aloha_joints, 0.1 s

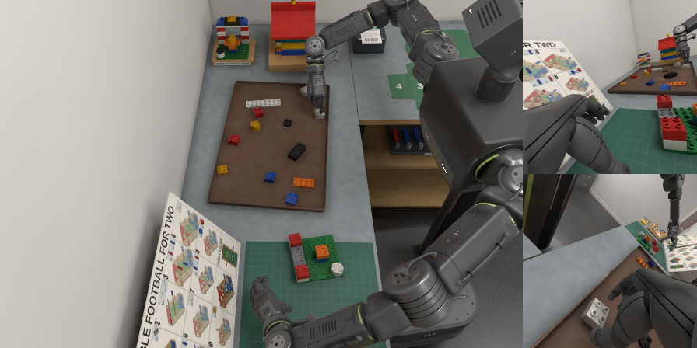R joints 99 100 -122 101 124 -68 -98, 312 -432 46, 0 0 -100, 8 100 0, 29, tips 13 11 104, 13 69 106, 5 36 62, -8 34 55, -18 32 50. L joints 89 35 -140 47 -161 -69 -85, 576 228 66, -28 -51 -81, -56 78 -30, 81, tips 13 10 103, 18 -89 104, 3 -90 105, -11 -90 102, -24 -88 86. Torso joints 679. Base. Camera 626 634 1093, -5 -61 -79, -99 14 -5
[1.547, 0.614, -2.440, 0.816, -2.817, -1.209, -1.487, 1.00, 0.013, 0.010, 0.103, 0.018, -0.089, 0.104, 0.003, -0.090, 0.105, -0.011, -0.090, 0.102, -0.024, -0.088, 0.086, 1.735, 1.737, -2.137, 1.768, 2.160, -1.182, -1.710, 0.36, 0.013, 0.011, 0.104, 0.013, 0.069, 0.106, 0.005, 0.036, 0.062, -0.008, 0.034, 0.055, -0.018, 0.032, 0.050, 0.679, 0.000, 0.000, 0.000]

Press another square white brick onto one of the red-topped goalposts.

[1.547, 0.614, -2.440, 0.816, -2.817, -1.209, -1.487, 1.00, 0.013, 0.010, 0.103, 0.018, -0.089, 0.104, 0.003, -0.090, 0.105, -0.011, -0.090, 0.102, -0.024, -0.088, 0.086, 1.703, 1.697, -2.190, 1.756, 2.186, -1.098, -1.749, 0.28, 0.013, 0.016, 0.104, 0.013, 0.064, 0.106, 0.005, 0.036, 0.063, -0.008, 0.034, 0.055, -0.018, 0.032, 0.051, 0.679, 0.000, 0.000, 0.000]
